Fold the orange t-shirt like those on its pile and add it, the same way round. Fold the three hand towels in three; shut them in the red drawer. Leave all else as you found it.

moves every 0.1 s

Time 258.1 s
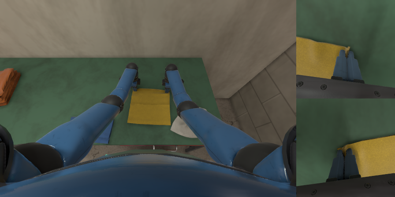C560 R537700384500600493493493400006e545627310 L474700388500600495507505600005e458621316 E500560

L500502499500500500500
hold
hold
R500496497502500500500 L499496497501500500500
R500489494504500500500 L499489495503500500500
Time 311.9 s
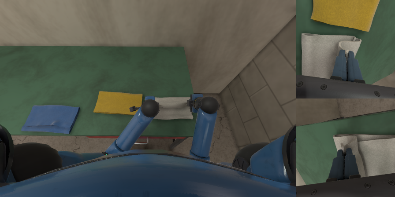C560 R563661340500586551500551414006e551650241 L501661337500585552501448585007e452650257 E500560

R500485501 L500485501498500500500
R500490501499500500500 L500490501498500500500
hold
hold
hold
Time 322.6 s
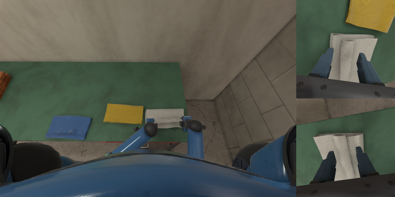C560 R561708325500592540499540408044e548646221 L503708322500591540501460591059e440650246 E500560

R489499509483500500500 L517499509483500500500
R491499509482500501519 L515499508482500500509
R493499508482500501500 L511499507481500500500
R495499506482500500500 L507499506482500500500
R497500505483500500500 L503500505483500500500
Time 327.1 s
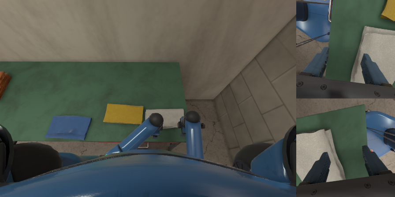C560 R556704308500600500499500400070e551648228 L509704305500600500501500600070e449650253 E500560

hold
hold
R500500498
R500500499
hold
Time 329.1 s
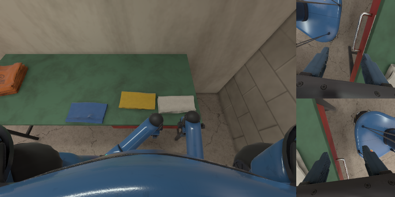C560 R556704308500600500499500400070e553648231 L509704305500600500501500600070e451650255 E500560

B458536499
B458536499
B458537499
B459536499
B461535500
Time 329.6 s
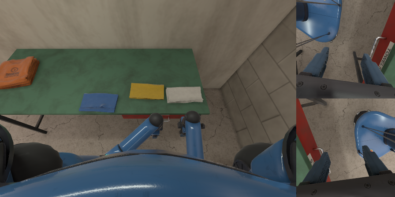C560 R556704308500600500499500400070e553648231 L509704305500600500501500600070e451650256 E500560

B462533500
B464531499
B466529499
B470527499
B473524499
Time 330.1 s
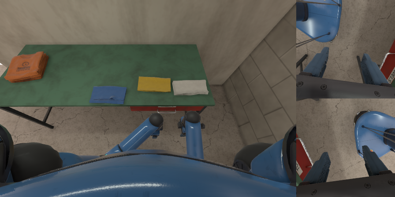C560 R556704309500600500499500400070e553648231 L509704306500600500501500600070e451651255 E500560

B477520500
B480517500
B485513500
B490509500
B494505500
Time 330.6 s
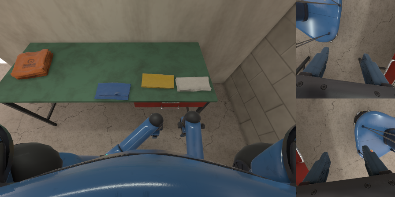C560 R556704309500600500499500400070e552648230 L510704306500600500501500600070e450651254 E500560

hold
hold
hold
hold
hold
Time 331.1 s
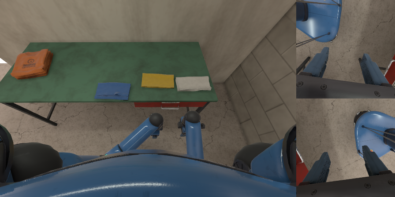C560 R556704308500600500499500400070e551648228 L509704305500600500501500600070e449650253 E500560

hold
R500501500 L500501500
R500505500e500505500 L500505500e500505500
R500512500e500512500 L500511500e500513500
R500518500e500519500 L500518500e500519500
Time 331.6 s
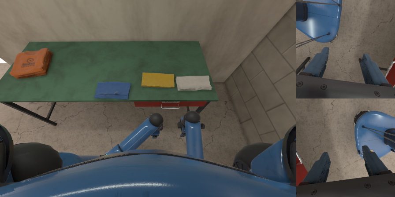C560 R556705308500600500499500400070e551647229 L509705305500600500501500600070e449649253 E500560

R500523500e500521500 L500523500e500521500
R500526500e500521500 L500526500e500521500
R500523500e500520500 L500523500e500520500
R500520500e500520500 L500520500e500520500
R500519500e500520500 L500519500e500520500
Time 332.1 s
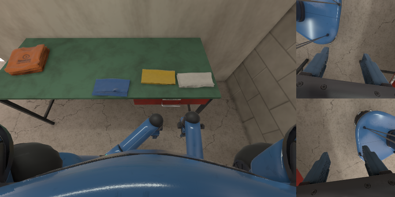C560 R556706308500600500499500400070e551648229 L509706305500600500501500600070e449650253 E500560

R500519500e500520500 L500520500e500520500
R500519500e500520500 L500519500e500520500
R500520500e500520500 L500519500e500520500
R500520500e500520500 L500520500e500520500
R500519500e500520500 L500520500e500520500
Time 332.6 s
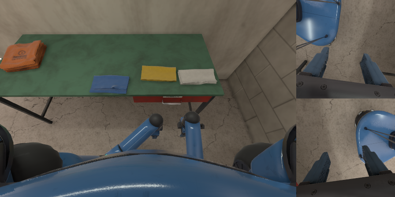C560 R556706308500600500499500400070e551647229 L509706305500600500501500600070e449649253 E500560

R500519500e500520500 L500519500e500520500
R500516500e500520500 L500516500e500520500
R500510500e500517500 L500510500e500517500
hold
hold
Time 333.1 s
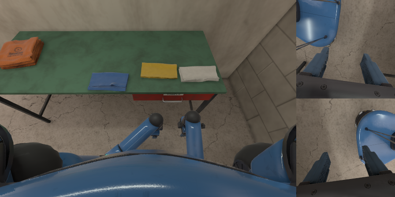C560 R556704308500600500499500400070e551648229 L509704305500600500501500600070e449651253 E500560

hold
hold
hold
R498500513504500500497 L493495506501493499500
R496500527507500500500 L487490512501485499500
R496500532508500500500 L484488514502483498500
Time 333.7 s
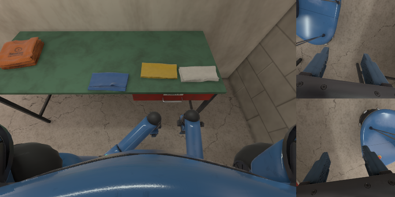C560 R556704312500600504499504400070e551649232 L507703307501600501493499600070e448651253 E500560

R496501531509500500500 L484488514502483498496
R496500529509500500493 L484488513502483499500
R497500528509500500490 L485488513502483499500
R497500527509500500500 L484488514502483498500
R497501526509500500497 L484488514502483498500
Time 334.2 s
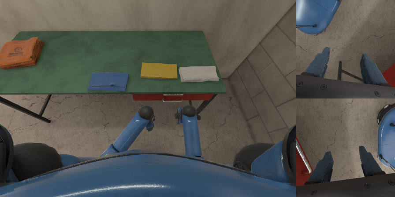C560 R554705329500598519499519402057e552650238 L499696315503600505461497592066e446651251 E500560

R497501525509500500500 L485488514502483499500
R497500524509499500497 L485488514502483499496
R498500523509499500500 L484488514502483499500
R498501521509500500496 L484488514502483498500
R498501520509500500500 L484488514502483498500
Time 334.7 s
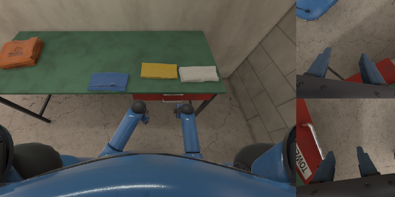C560 R552705343500593537500537407047e552650242 L489689323505599510431496572062e446651252 E500560

R499500519509500500497 L484488514502483499500
R500500519509500500500 L485488514502483499500
R500501518508500500500 L485488514502483498496
R500501516506500500500 L484487514502483498500
R500501515504500500500 L484487513502483499500
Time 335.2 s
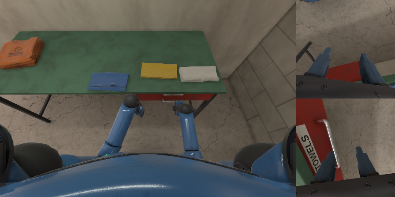C560 R552706353500587550500550413044e552651244 L480682331504599515411497546058e447651254 E500560

R500501515503500500500 L485488513502483499500
R500502514503500500500 L485488514502484498500
R500502512503500500500 L484488514501483498500
R500502511503500500496 L484488514501483499496
R500502511503500500500 L485488514502483499500
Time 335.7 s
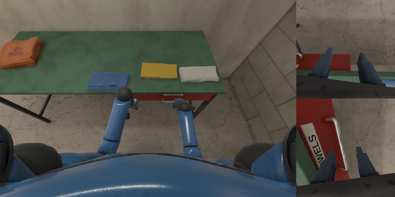C560 R552707361500584555500555416044e552651249 L472675339502598518401499515054e448650259 E500560

R500502509503500500500 L486489513502484499500
R500501505 L491493508501490499500
hold
hold
hold
R500500500
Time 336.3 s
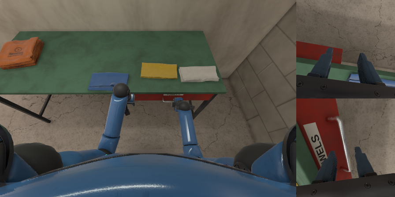C560 R552707363500582557500557418040e552651250 L468672343500598520400500500054e448650262 E500560

hold
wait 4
R499500500
R499500501
hold
hold
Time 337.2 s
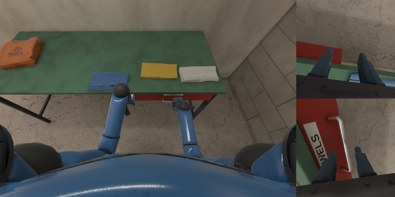C560 R552707364500582557500557418040e552651251 L468672342500598520400500500054e448650261 E500560

hold
R500509506
R500519512500500500497
R500521514
R500518512
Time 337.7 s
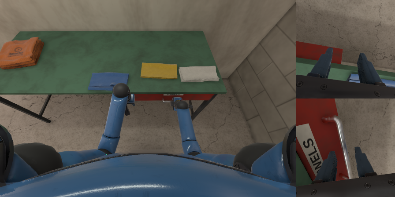C560 R552715369500582557500557418039e552650256 L468672342500598520400500500054e448650261 E500560

R500514509
R500511507500500500496
R500508504
R500504503
R500502501
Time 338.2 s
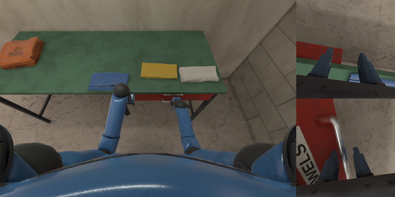C560 R552720372500582557500557418033e552650261 L468672342500598520400500500054e448650261 E500560

hold
hold
R500500500500500500467
hold
hold
hold
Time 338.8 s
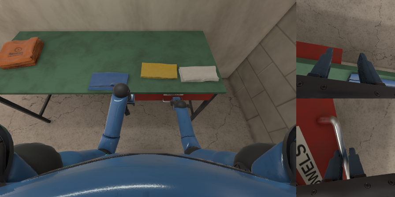C560 R552719372500582557500557418012e552650262 L468672342500598520400500500054e448650261 E500560

hold
R500501498
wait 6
R500501494
R500501489
R500501487
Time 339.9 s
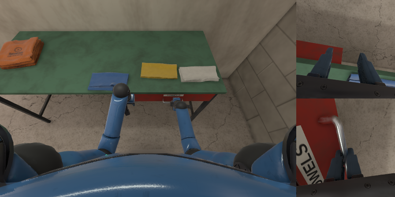C560 R552719370500582557500557418012e552650259 L468673342500598520400500500054e448650261 E500560

R500501487
R500501488
R500501488
R500501488
R500501488
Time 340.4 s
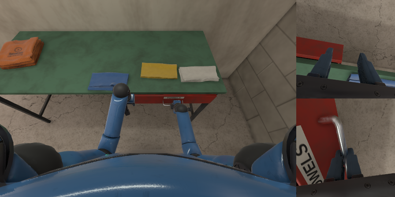C560 R552719364500582557500557418012e552650254 L468673342500598520400500500054e448650261 E500560

R500501492
hold
hold
hold
R500501491
R500501483
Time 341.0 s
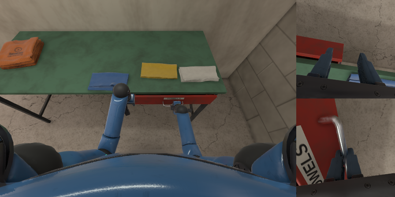C560 R552719362500582557500557418012e552651251 L468673342500598520400500500054e448650261 E500560

R500501479
R500501479
R500501478
R500501477
R500501476
